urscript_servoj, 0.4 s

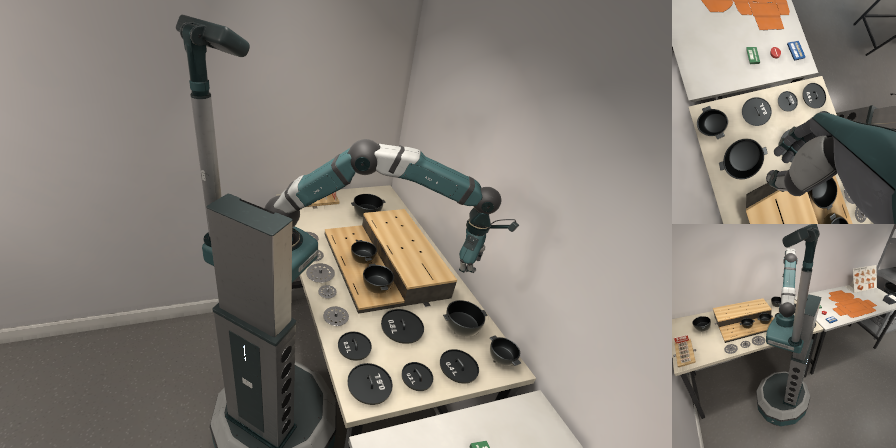R joints 72 39 68 73 123, 268 -586 349, 58 -15 -80, -77 22 -60, 22, tips 16 29 124, 24 65 126, 6 66 125. Torso joints 753. Base. Camera -831 -661 1151, 73 38 -57, 50 -86 7
servoj([1.2618, 0.6862, 1.1910, 1.2772, 2.1462])
rq_move(197)
set_thumb([0.016, 0.029, 0.124])
set_index([0.024, 0.065, 0.126])
set_middle([0.006, 0.066, 0.125])
set_torso([0.753])
set_base([0.000, 0.000, 0.0000])

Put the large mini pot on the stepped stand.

servoj([1.2638, 0.7905, 1.2965, 1.0664, 2.1449])
set_thumb([0.015, 0.028, 0.124])
set_index([0.024, 0.066, 0.126])
set_base([0.000, 0.000, 0.0002])
